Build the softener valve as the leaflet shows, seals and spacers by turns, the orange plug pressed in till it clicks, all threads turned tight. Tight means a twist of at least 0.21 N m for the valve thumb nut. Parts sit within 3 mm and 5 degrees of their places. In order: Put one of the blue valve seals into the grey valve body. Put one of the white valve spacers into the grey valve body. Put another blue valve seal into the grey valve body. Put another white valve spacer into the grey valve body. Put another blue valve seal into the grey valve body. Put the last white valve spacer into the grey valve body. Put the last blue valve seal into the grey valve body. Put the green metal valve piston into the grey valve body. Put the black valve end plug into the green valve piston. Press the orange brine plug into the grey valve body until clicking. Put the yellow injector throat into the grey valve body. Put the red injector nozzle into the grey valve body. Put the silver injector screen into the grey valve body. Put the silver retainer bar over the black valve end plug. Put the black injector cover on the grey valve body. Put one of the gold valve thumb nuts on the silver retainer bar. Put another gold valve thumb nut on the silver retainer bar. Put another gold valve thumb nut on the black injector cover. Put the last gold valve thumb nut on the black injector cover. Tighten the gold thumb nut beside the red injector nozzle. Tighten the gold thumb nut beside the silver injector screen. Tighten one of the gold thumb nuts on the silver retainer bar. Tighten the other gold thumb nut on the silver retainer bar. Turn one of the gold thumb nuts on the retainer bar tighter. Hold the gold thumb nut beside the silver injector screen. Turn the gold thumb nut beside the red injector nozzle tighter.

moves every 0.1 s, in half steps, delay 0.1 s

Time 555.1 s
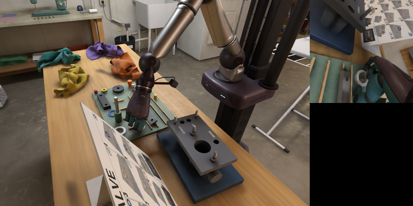C536 R489620370476597501496500400030t516516607i516577607m506544574r490541566l479539560e547516450

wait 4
Rt501504499i501495500
hold
Rt501506499i500495500
Rt500502500i500499500
Rt500504500i500497499m500500498r500500498l500501498
Rm500500497r500500497l501500497
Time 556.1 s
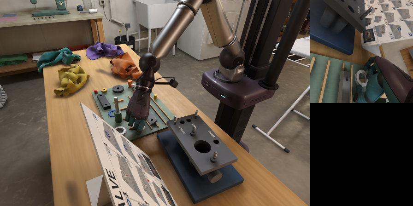C536 R489620370476597501496500400026t516519607i516575608m506544574r490541565l479539560e547516450

R500498500t500504499i501496499m500500497l501500497
Rm500500497r499500497l501500497
Rm500500497r499500497
Rm500500497l500500498
Rm500500497r500501497l500500498
